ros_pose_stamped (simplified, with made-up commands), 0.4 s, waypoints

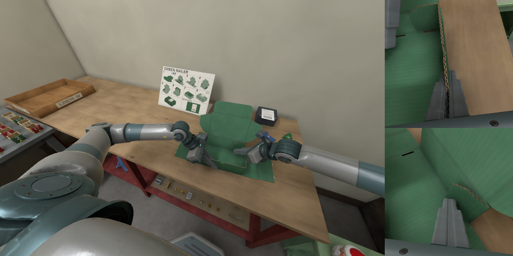R 606 10 32, 32 59 -74, 88 -47 0, 0. L 478 86 22, 11 -65 -75, -99 -16 -1, 3. Base. Head 26 43. Camera 126 37 595, 65 32 -68, 44 -90 0
right_pose: {position: {x: 0.6062, y: 0.0097, z: 0.0319}, orientation: {x: -0.801, y: -0.480, z: -0.308, w: 0.185}}
right_gripper: {position: 0.0000}
left_pose: {position: {x: 0.4783, y: 0.0862, z: 0.0217}, orientation: {x: 0.712, y: -0.609, z: 0.271, w: 0.223}}
left_gripper: {position: 0.0025}
base: {forward: 0.0000, left: 0.0000, turn_left: 0.000}
head: {pan: 0.460, tilt: 0.751}

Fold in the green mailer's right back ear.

right_pose: {position: {x: 0.5998, y: -0.0494, z: 0.0645}, orientation: {x: -0.712, y: -0.647, z: -0.231, w: 0.146}}
left_pose: {position: {x: 0.4779, y: 0.0863, z: 0.0092}, orientation: {x: 0.713, y: -0.607, z: 0.269, w: 0.226}}
left_gripper: {position: 0.0000}
